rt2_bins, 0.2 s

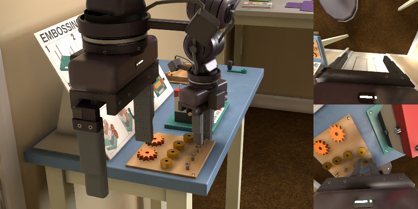R 474 -63 26, 0 0 -100, -39 -92 0, 22. L 433 421 242, 0 0 -100, 0 100 0, 110. Base. Camera 239 812 484, 34 -86 -39, -93 -35 -2

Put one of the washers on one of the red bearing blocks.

0 128 128 128 128 128 128 238 128 128 128 128 128 128 0 128 128 128
